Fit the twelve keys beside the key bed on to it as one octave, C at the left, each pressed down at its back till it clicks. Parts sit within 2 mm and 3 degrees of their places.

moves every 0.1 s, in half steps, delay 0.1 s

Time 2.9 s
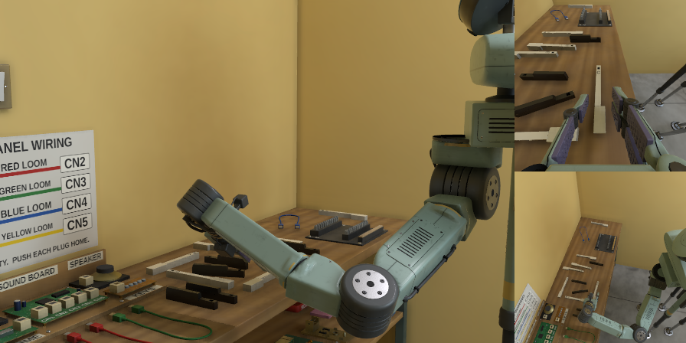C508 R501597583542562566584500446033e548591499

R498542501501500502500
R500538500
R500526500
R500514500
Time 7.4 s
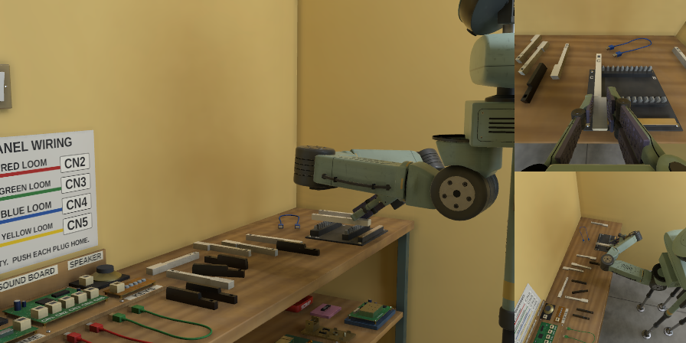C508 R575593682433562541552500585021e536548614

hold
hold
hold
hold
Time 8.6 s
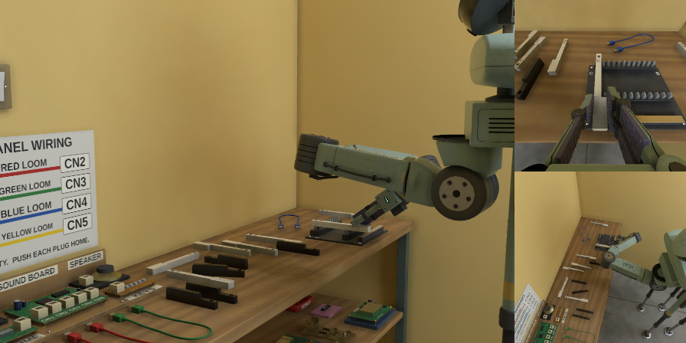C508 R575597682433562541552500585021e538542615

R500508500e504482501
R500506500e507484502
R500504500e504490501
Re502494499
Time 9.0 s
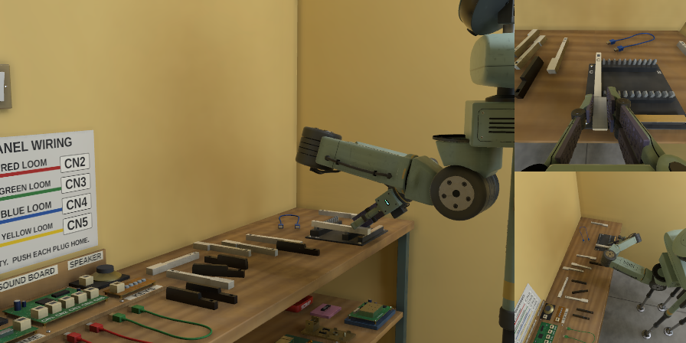C508 R575598682433561541552500585021e539538615

R500502500499500498500
hold
R500500500500500500515
R500500500500500500509
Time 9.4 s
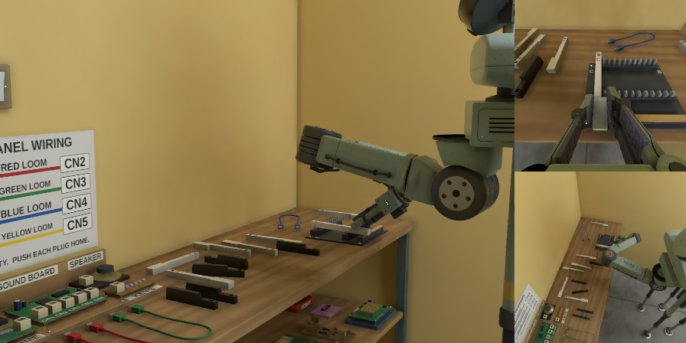C508 R575599682433562541552500585022e539538615

hold
hold
R498498501
R500490500e501486497
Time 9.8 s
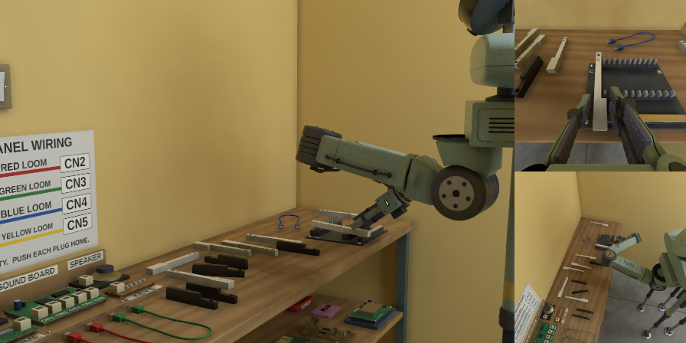C508 R575599682433562541552500585031e539538615

R500480500e505470496
R496466501e508456493
R489460504e501456485
R466470512
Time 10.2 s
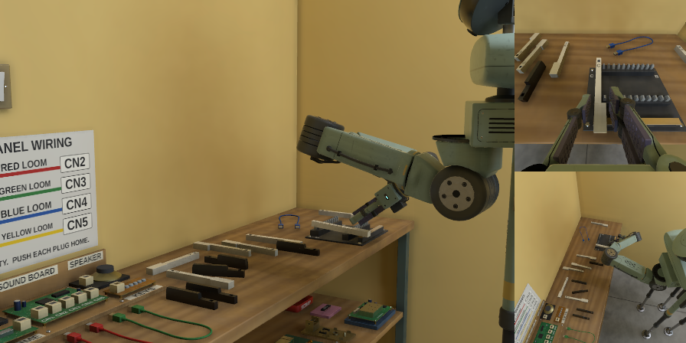C508 R574592682433562541552500585031e540530613

R440488523
R418502532
R405508537
R406512534
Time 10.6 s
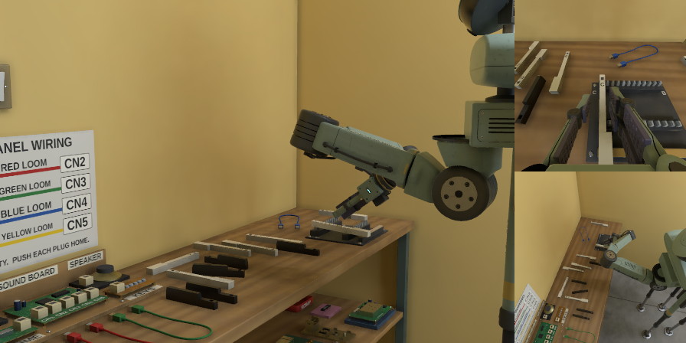C508 R558592688433562541552500585031e534529606

R416512531500502500500
R444510521
R468508511
R489508504
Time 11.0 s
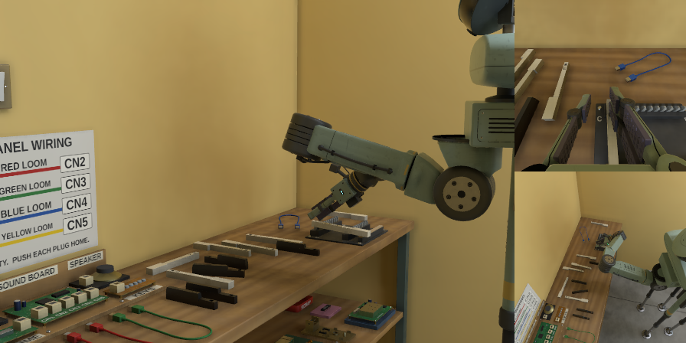C508 R545594693433562541553500585031e530531601

R498510501
R500514500
R500516500
R500516500
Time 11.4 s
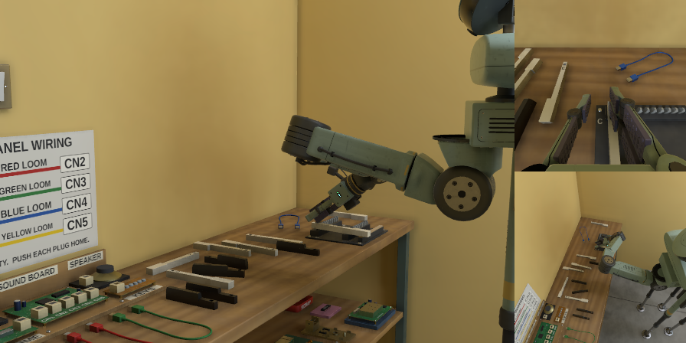C508 R544595693433562542553500585030e530532601

R502518499
R502518499
R502516499
hold
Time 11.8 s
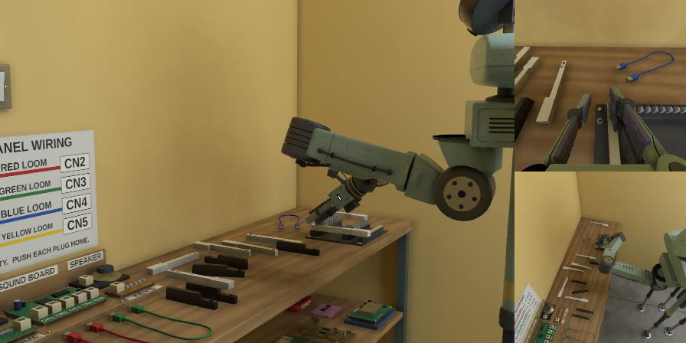C508 R544597693433561542553499585030e530533601

hold
R501506497
R501494497495500498510
R501472497497502499500e504474492
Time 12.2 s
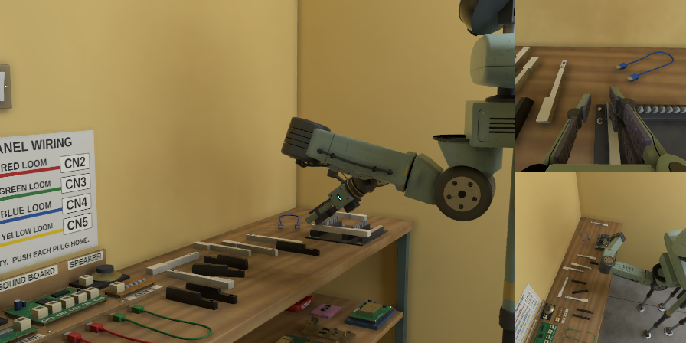C508 R544596693433562541553500585031e530533601

R496450495497504499500
R488454483497512497500
R479478469496524495500
R466494450493538492500
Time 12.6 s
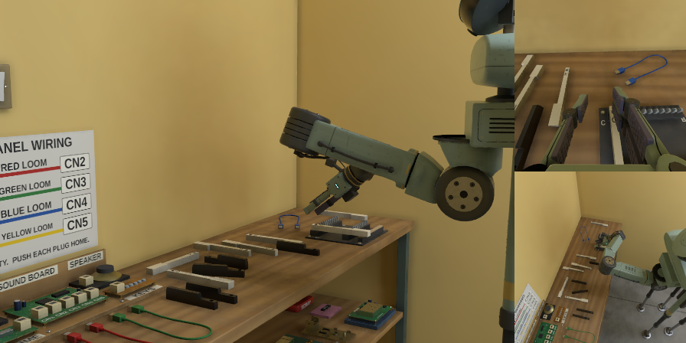C508 R542588690439564546561500580041e527527591

R460498438490548489500
R453500425488554489500
R452502421486558490500e478514326
R452502421484560491500e491530338
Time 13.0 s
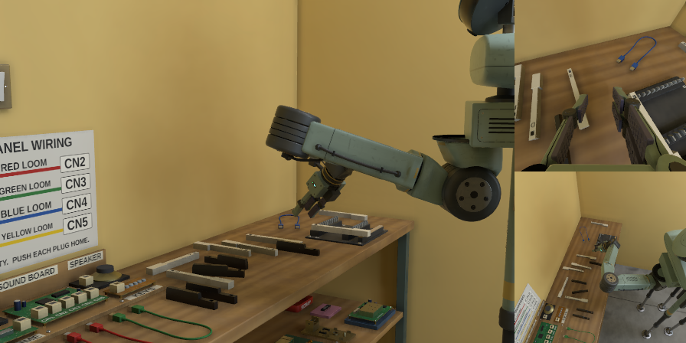C508 R533588675464572558585501552041e520526558

R453500425485560493500e505524361
R454500427485558494500e514518392
R454500429484556497500e512524413
R456500428484558497500e509532435
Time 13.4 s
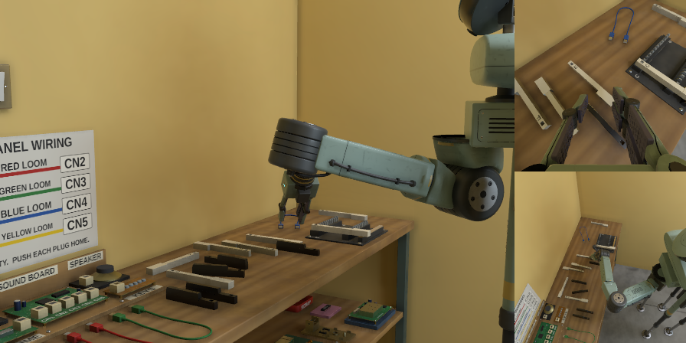C508 R523588659492580559599501512041e522531533

R454502421482562498500e505542454
R450502411479568501500e502544468
R450504403479574505500
R451504401479576507500
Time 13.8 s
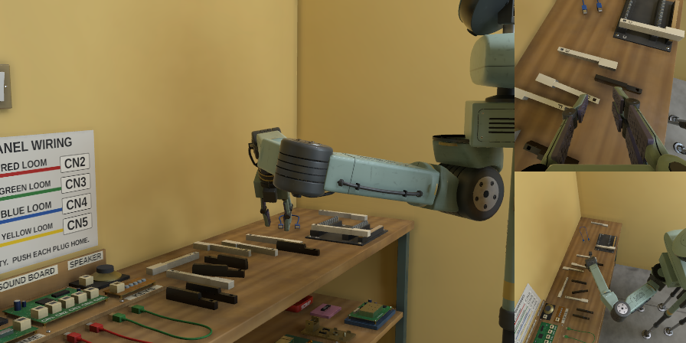C508 R513588641516588545593501464041e523540525

R448504393478578510500
R448504393481578513500
R448504391482578517500
R446504387483578519500
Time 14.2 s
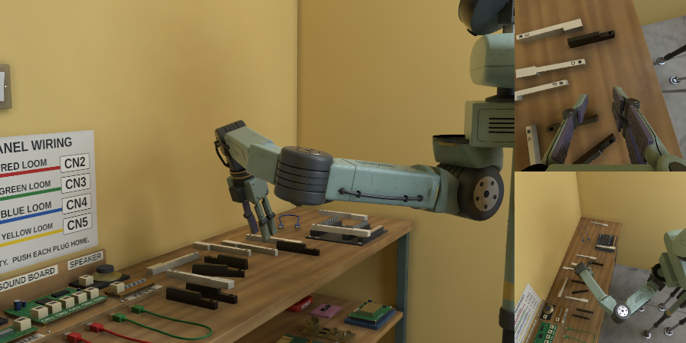C508 R502589618526594521559502419041e523541523

R445504384486580522500
R444506382491580522500
R442504380493578523500
R442504380497578522500
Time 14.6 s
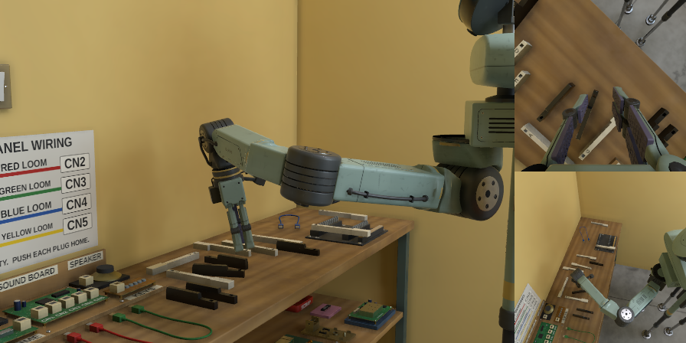C508 R490590593517599502505502400041e527541515

R441510385499574522500
R443516389501570521500
R455518412503556516500
R470516443503538509500
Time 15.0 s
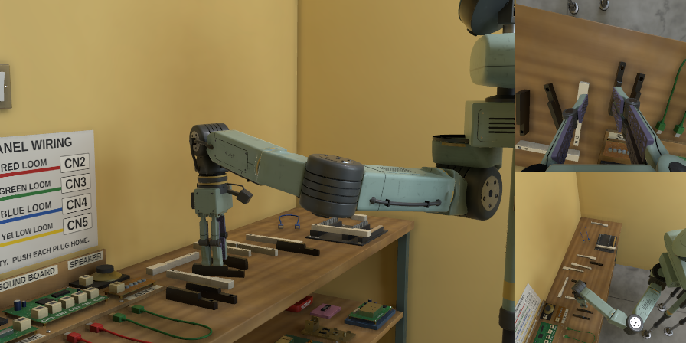C508 R479592571503600500457501410041e535544502

R483514468500522506500
R492510488
R499504498
hold
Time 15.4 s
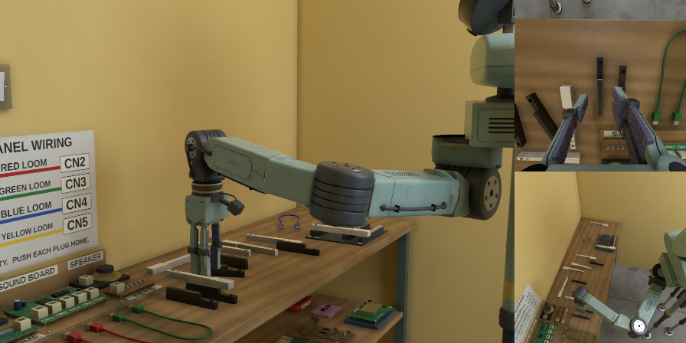C508 R477594567500600500448500415041e536546500

R500500500500500500500
hold
hold
R500506500
R500516500500500500481
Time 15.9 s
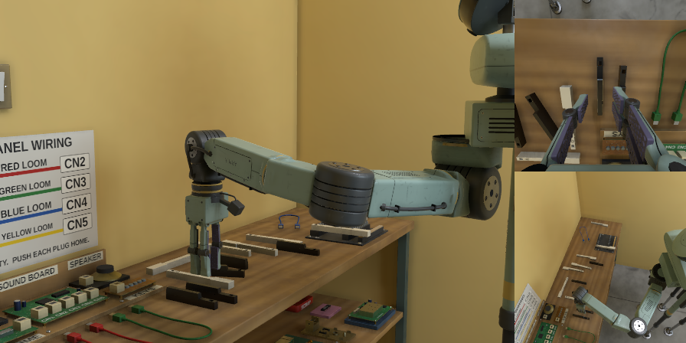C508 R477595567500600500448500415041e536546500

R500530500
R500538500
R500540500
R500538500
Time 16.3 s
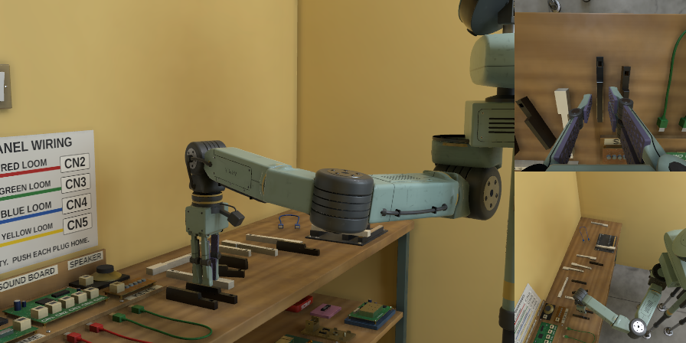C508 R477602567500600500448500415022e537549499

R500526500
R502514499
hold
hold
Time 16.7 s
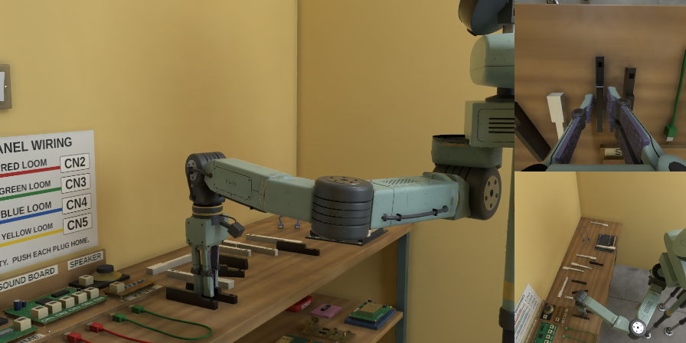C508 R477606566500600500448500415022e537551499

R500500500500498500479
hold
R500500500500500500500
hold
hold
